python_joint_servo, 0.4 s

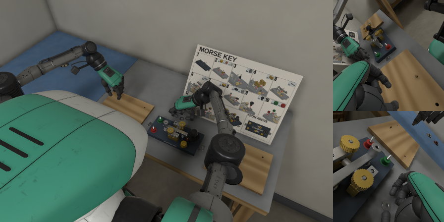R joints 81 5 -88 33 119 -69 -82, 583 9 5, 0 0 -100, -16 99 0, 19, tips 17 23 106, 17 71 108, 6 43 74, -10 40 66, -22 39 60. L joints 86 61 -86 77 123 -79 -83, 502 301 93, 0 0 -100, 6 100 0, 15, tips 15 -25 124, 15 -68 126, 6 -43 74, -10 -40 66, -21 -39 59. Torso joints 282. Base. Camera -45 -220 849, 58 28 -77, 44 -90 1
right.servo_j([1.409, 0.095, -1.542, 0.584, 2.083, -1.208, -1.423])
right.gripper.move(0.019)
right.move_thumb(0.017, 0.023, 0.106)
right.move_index(0.017, 0.071, 0.108)
right.move_middle(0.006, 0.043, 0.074)
right.move_ring(-0.010, 0.040, 0.066)
right.move_little(-0.022, 0.039, 0.060)
left.servo_j([1.506, 1.065, -1.509, 1.338, 2.155, -1.378, -1.451])
left.gripper.move(0.015)
left.move_thumb(0.015, -0.025, 0.124)
left.move_index(0.015, -0.068, 0.126)
left.move_middle(0.006, -0.043, 0.074)
left.move_ring(-0.010, -0.040, 0.066)
left.move_little(-0.021, -0.039, 0.059)
torso.move(0.282)
base.move(0.000, 0.000, 0.000)

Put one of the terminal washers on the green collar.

right.servo_j([1.404, 0.058, -1.534, 0.513, 2.085, -1.223, -1.456])
right.move_thumb(0.016, 0.022, 0.106)
right.move_middle(0.007, 0.043, 0.074)
right.move_ring(-0.009, 0.040, 0.066)
right.move_little(-0.021, 0.039, 0.060)
left.move_ring(-0.010, -0.040, 0.065)
